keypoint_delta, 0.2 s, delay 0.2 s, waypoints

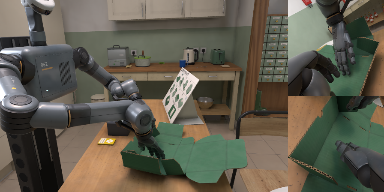R -20 492 685, -19 94 -29, 52 35 78, 28, tips 58 103 74, 33 143 96, 6 153 101, -22 144 97. L -18 427 869, 12 97 -19, -50 23 83, 45, tips 17 -16 124, 26 -78 125, 6 -77 125, -15 -78 121. Base. Camera 522, -1 30 95, 100 3 0

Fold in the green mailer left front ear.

R502513501497497501482491478t500500500i500500500m500487513r500499501 L493545492497501504503499496t500500500i500500500m500500500r500500500 B500500500
